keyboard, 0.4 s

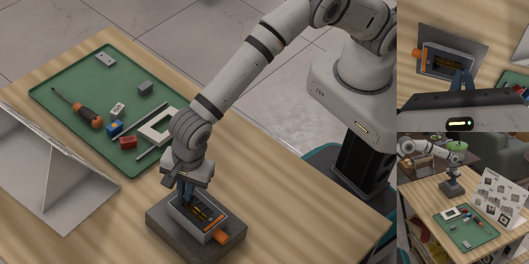R 46 1215 888, 0 100 0, -93 0 38, 8. Camera 1320, 5 75 66, 100 -6 0

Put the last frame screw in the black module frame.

> w1 e11 z15
